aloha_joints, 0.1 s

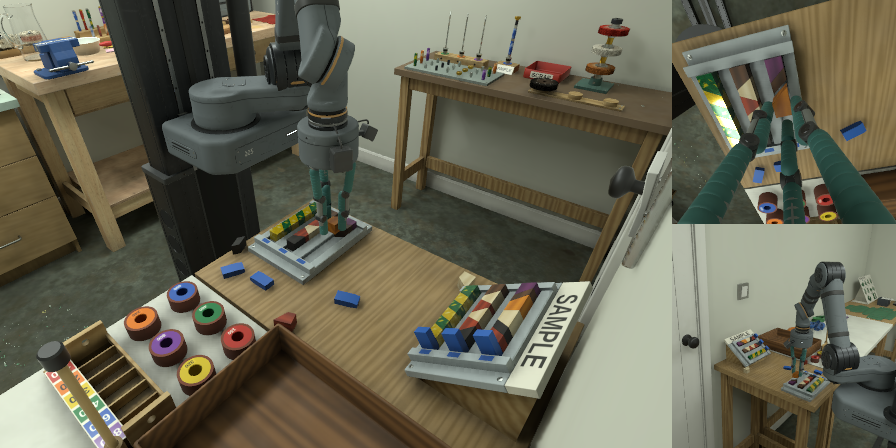R joints -49 83 19 126 -10 41 15, 407 -44 64, 1 0 -100, 86 50 1, 26. Torso joints 732. Base. Camera 829 -522 531, -52 61 -59, 76 64 -1
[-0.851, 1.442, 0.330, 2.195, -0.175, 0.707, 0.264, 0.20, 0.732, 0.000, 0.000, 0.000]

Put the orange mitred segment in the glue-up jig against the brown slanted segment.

[-0.893, 1.505, 0.397, 2.175, -0.130, 0.659, 0.238, 0.17, 0.731, 0.000, 0.000, 0.000]
